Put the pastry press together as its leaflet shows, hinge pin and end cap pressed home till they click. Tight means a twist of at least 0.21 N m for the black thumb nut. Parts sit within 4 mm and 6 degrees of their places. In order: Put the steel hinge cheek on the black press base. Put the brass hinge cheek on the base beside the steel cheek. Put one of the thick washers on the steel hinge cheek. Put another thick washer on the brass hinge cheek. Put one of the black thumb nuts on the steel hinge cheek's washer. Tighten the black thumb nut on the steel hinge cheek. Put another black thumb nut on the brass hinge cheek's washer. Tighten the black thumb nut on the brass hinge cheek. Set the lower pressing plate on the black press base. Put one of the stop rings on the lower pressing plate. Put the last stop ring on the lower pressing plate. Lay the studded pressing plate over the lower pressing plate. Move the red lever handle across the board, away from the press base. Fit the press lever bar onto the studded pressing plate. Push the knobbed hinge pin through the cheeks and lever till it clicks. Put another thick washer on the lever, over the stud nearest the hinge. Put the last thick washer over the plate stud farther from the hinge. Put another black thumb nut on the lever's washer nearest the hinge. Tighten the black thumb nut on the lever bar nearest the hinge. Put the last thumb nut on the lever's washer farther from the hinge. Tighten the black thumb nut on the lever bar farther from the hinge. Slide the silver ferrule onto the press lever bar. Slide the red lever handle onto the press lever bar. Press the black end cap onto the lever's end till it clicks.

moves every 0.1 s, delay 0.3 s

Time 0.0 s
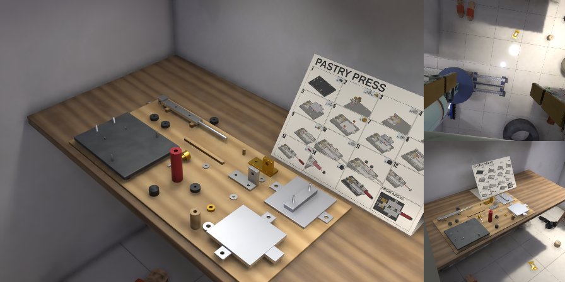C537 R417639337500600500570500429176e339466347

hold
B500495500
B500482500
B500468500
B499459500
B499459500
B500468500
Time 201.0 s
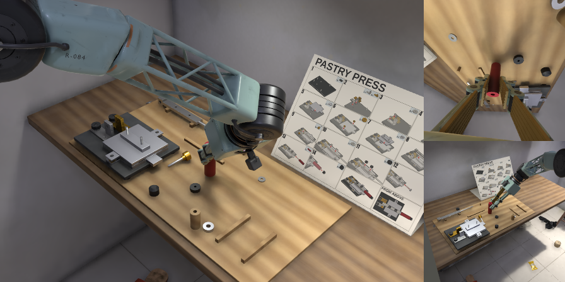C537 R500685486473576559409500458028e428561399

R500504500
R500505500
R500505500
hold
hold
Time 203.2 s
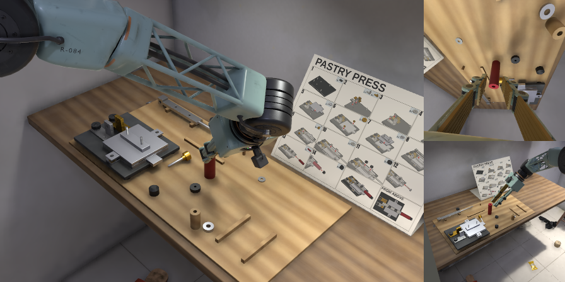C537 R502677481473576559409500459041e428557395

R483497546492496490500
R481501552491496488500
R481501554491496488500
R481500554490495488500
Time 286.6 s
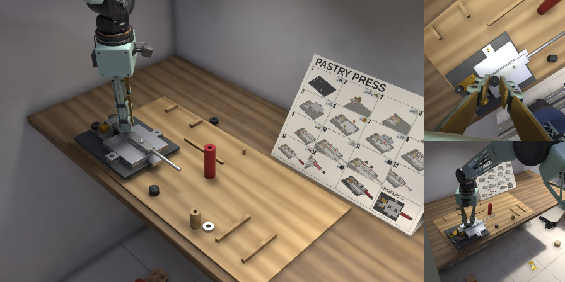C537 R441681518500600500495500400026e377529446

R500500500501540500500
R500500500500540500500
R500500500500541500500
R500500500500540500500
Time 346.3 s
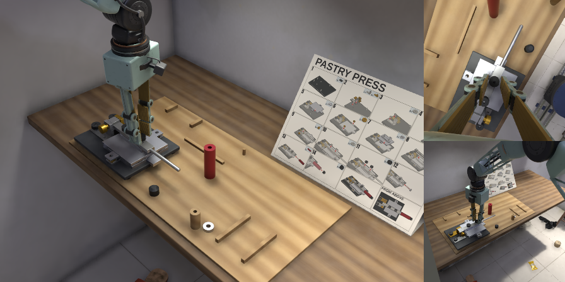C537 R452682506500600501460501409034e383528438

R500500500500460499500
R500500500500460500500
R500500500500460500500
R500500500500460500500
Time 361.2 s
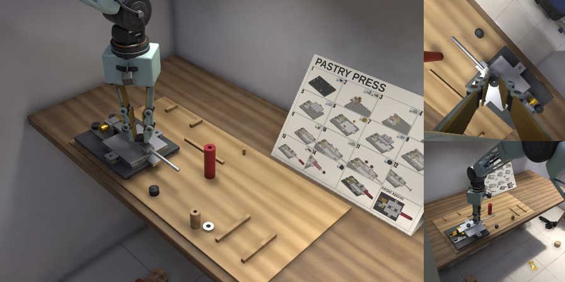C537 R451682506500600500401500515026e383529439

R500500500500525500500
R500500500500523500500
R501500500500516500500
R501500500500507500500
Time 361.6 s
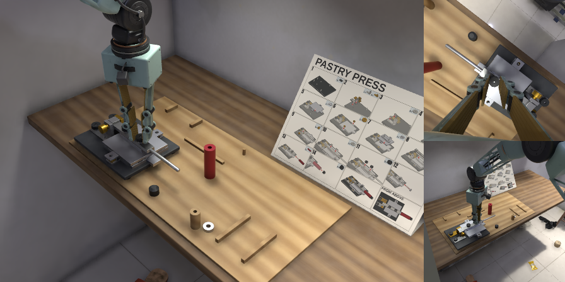C537 R451682506500600500406500534026e383529439

hold
hold
R500500500500502499510
R500500500500501499507
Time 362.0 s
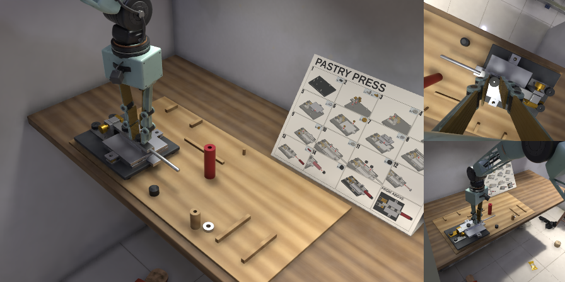C537 R451682506500600500413500550026e384529439

R501500500500501500500
hold
R500500500
hold
hold
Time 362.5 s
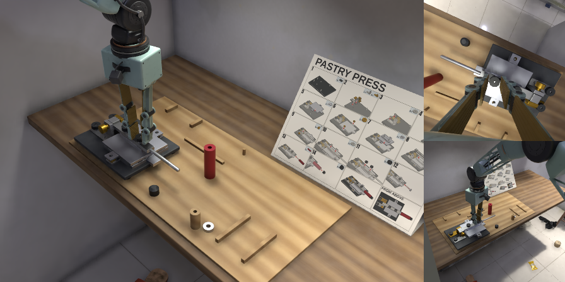C537 R452682506500600500414500551034e383529439

hold
R500491499500499500506
R502484497500497499500
R508487488499491498500
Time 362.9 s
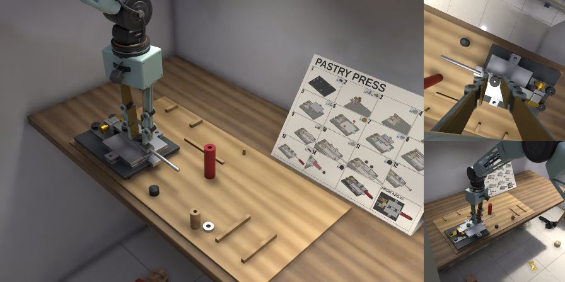C537 R452682506500600500414500551034e383529439

R516496479498484497500
R524500467497475496500
R529499458496467495500
R532500454495464494500
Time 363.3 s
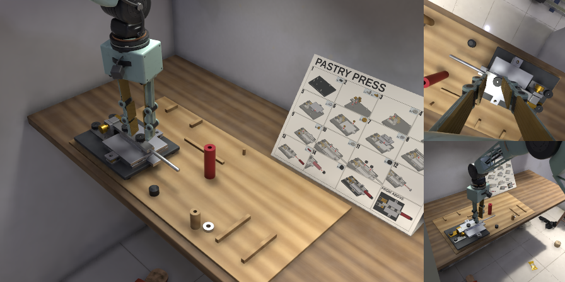C537 R454678503502600499409502542040e383525437

R533500452493464494500
R533498452491463494500
R534499452490463494500
R533501452489464494500
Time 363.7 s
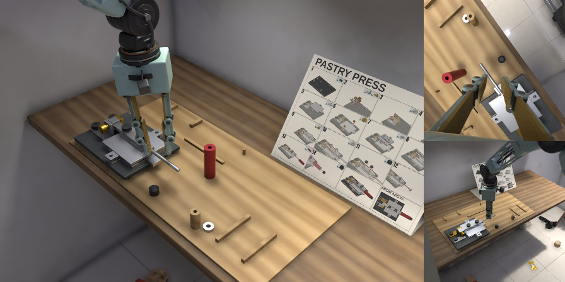C537 R465678488509600497400509501040e386522429

R533500452489465494500
R533502454488465495500
R532506455487467496500
R527515463488472496500
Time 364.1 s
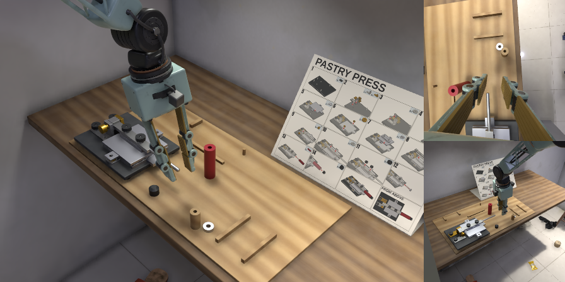C537 R481678464521598493421513441040e391518419

R519522472490479497500
R511527484494488497500
R505527493497496498500
R501521498
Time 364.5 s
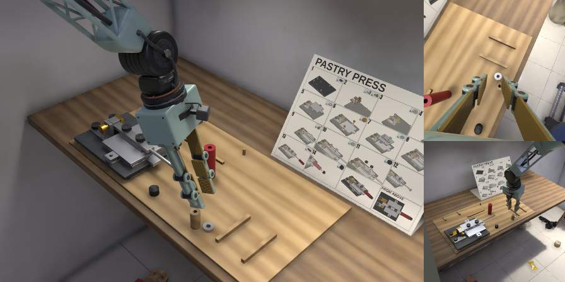C537 R494682446529595490457503410040e397518411

R501513501
hold
R500502500
hold
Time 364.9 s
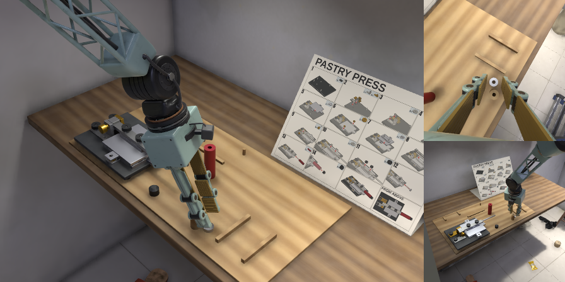C537 R496692443531594488463500407040e401525412

hold
R501502500
R502505499
R504510499
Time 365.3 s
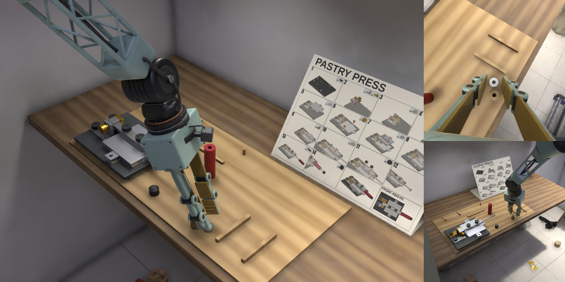C537 R496693443532594488463500407040e402526413

R505513499500499499500
R504511499
R502507499
R501503499500500500500
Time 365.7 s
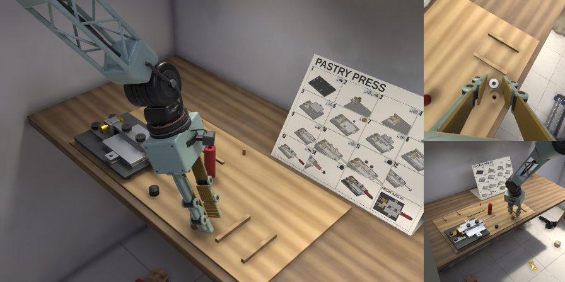C537 R497695443531594488463500407040e403528413

hold
hold
R500500500500500500490
hold
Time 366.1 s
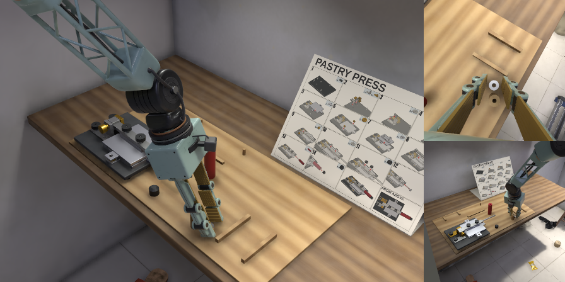C537 R498699443532594488464500407040e404530413

hold
hold
R500500500500500500495
hold
R500500500500500500490
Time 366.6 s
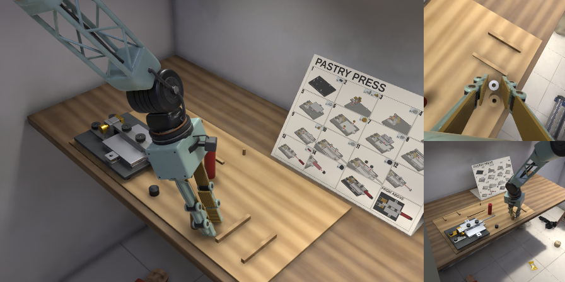C537 R498699443532594488464500407030e405530413

R500500500500500500490
R500500500500500500490
hold
hold
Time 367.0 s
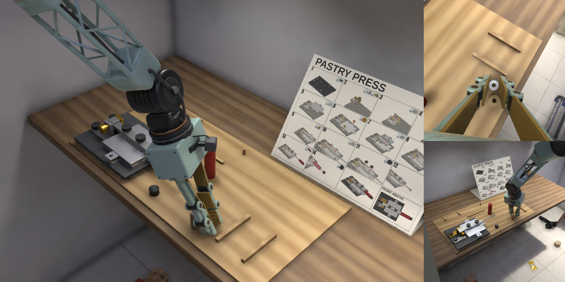C537 R498699443532594488464500407025e405530413

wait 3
R500491500
R500480500
R500472500500500500500
R500472500
R499479501501501502500
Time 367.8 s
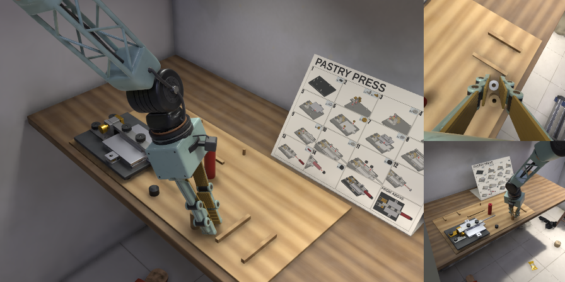C537 R498699443532594487464500407024e404529413

R499488503503501504500
R498497506507502507500
R496500509511503510500
R495500511514503512500
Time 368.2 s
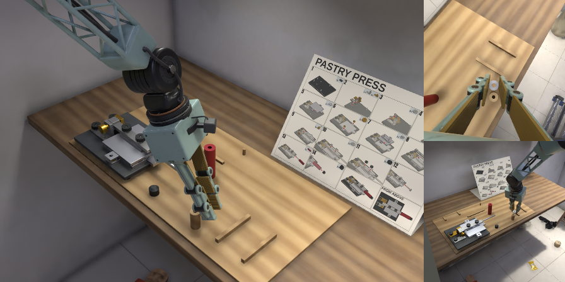C537 R497686443532594488463501407024e400522410

R495501512516504514500
R495500513517504516500
R494501514517504517500
R494501514517504518500
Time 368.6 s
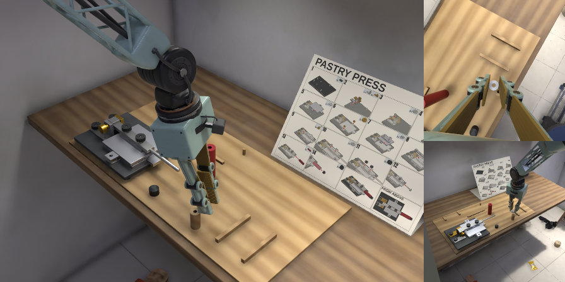C537 R496686446520598499459507409024e403523406

R494500514517504518500
R494500514517504518500
R494501514517504519500
R494501514516504519500
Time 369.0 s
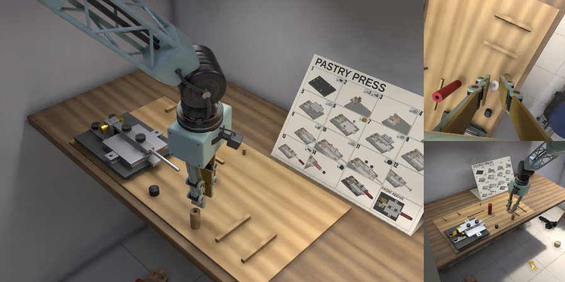C537 R493686452498598519450515415024e411529398

R494501514516504520500
R494501514515504520500
R494501513515504520500
R493501513514503521500
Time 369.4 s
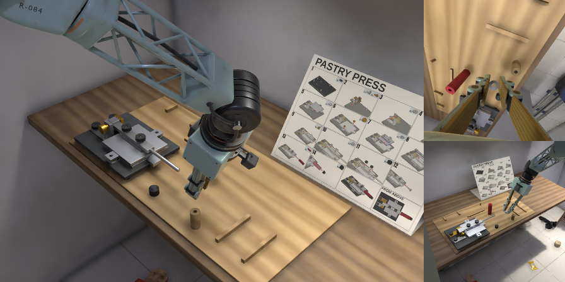C537 R491685457478590537442518421024e421541392

R494501513514503521500
R493501514514502522500
R493501514514502522500
R494502512512502520500
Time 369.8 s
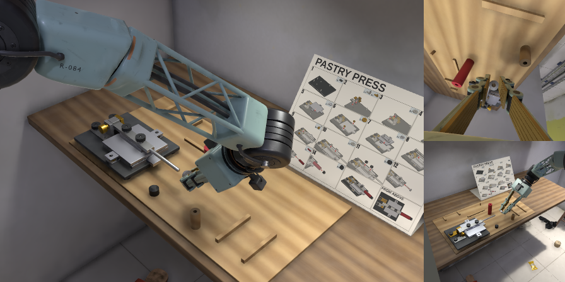C537 R488685464456571555432513428024e431561388

R495502509510501517500
R496505506508501513500
R497511503506501508500
R498517501
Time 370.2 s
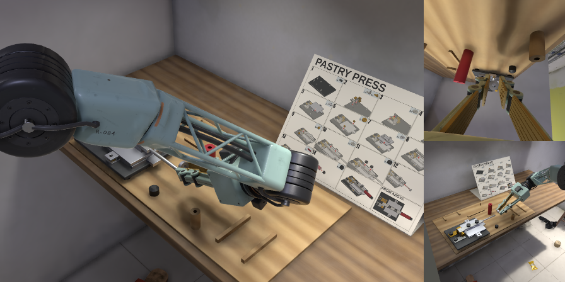C537 R486684470440547565428504430024e438586386

R499520500
R500515500
R500507501
hold
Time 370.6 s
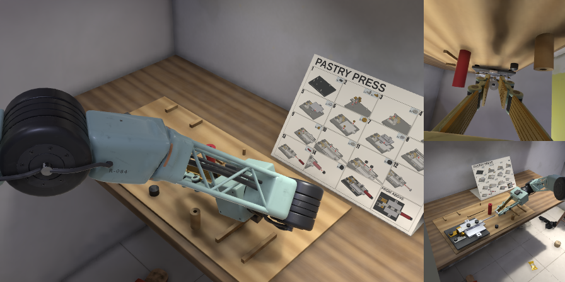C537 R485688472435534568428501431024e440601386

hold
R500500500499500500500
R499500500
R498500501
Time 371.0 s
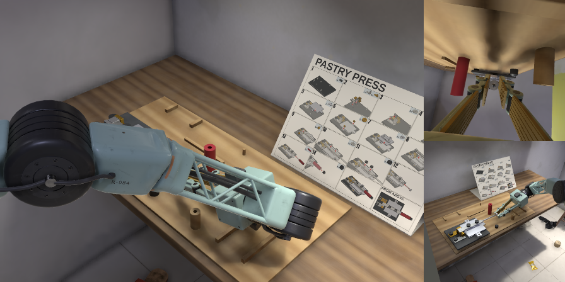C537 R484692472436534569427501431024e441605386

hold
R498499502
R498500503
R497500503
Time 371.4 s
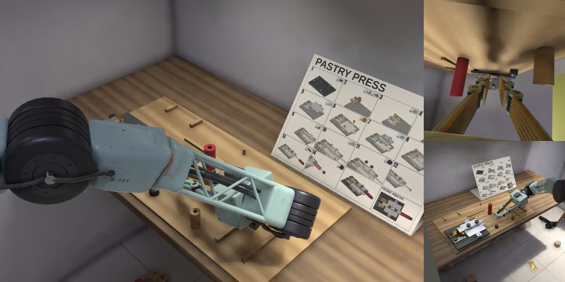C537 R484692472436534568427500431024e441604386

R497500503
R497500503
R498500503
R498500501
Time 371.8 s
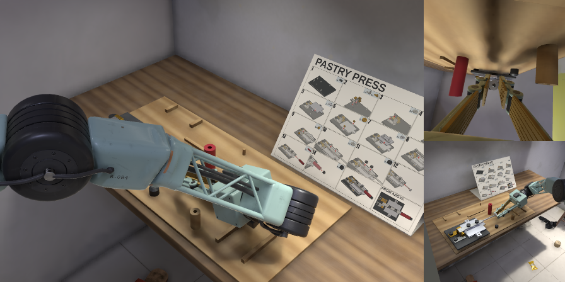C537 R483692473436534568427500431024e440603387

R499500500
hold
hold
R498500503
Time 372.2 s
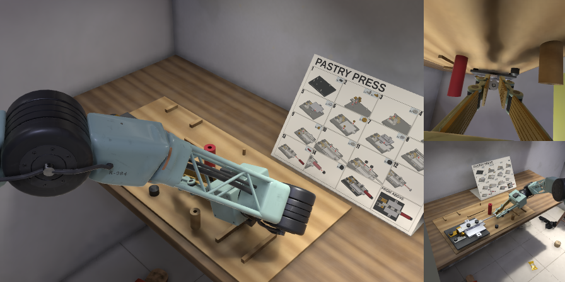C537 R482692474436534568427500431024e440601388

R495500506
R490500510
R486500514
R483500518499500499500
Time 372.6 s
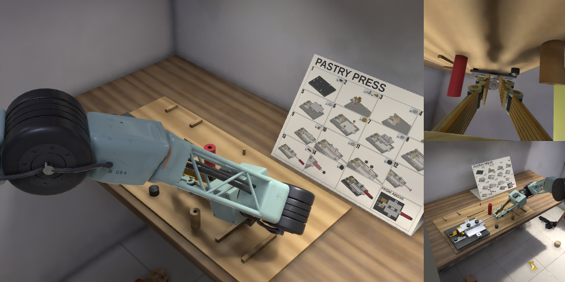C537 R481692475436534568427500431024e440601388

R482500520
R481500520
R482499520
R483499518
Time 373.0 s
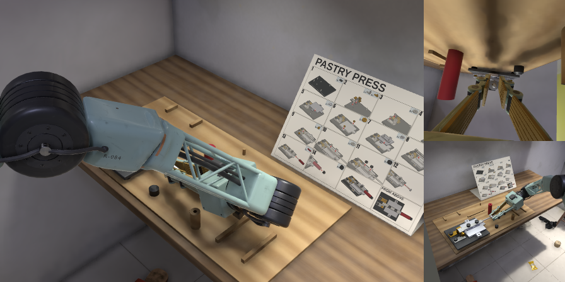C537 R475692482436534569427500432023e438596392

R485500516
R488500513
R491500509
R495500505
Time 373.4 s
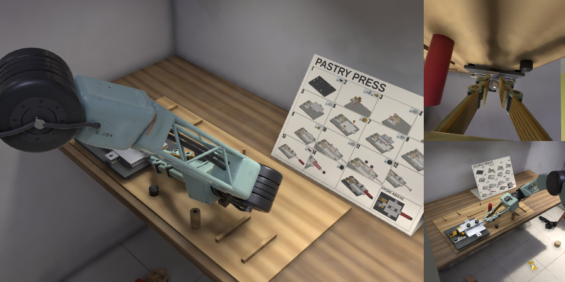C537 R467692490436535568427500432023e435590398

R497499503
hold
hold
hold
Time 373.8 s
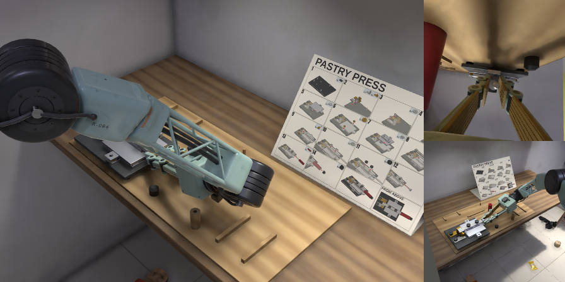C537 R464692493436535568427500432023e433588401

R500500500500500500511
hold
hold
hold
hold
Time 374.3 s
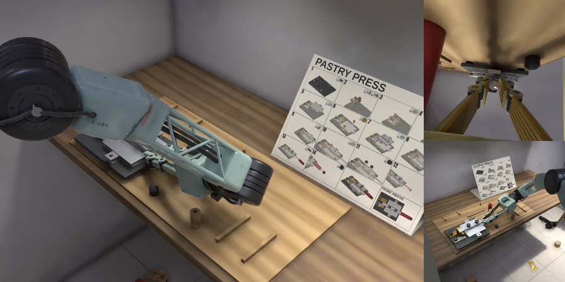C537 R464692494436535568427500432023e433587402

hold
hold
hold
hold
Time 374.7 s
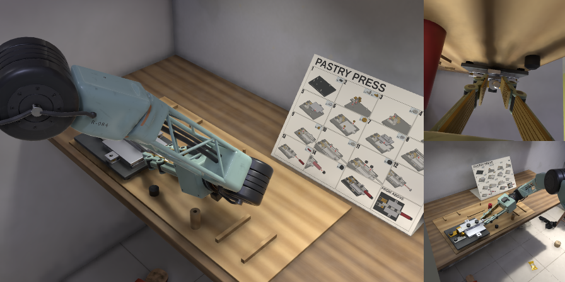C537 R464692494436535568427500432035e433587402

R506497494
R510492489
R509486490
R504481496500500500509
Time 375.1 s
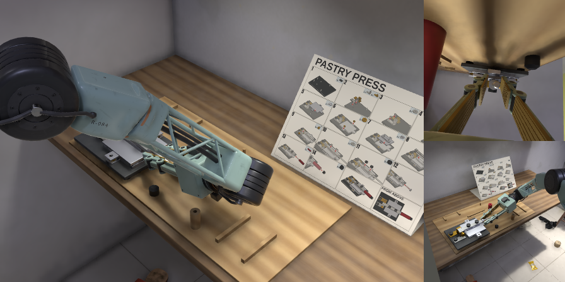C537 R464692494436535568427500432035e433587402

R501473500500500499500
R501467501499500496500
R502468501496500491500
R503474502494501487500
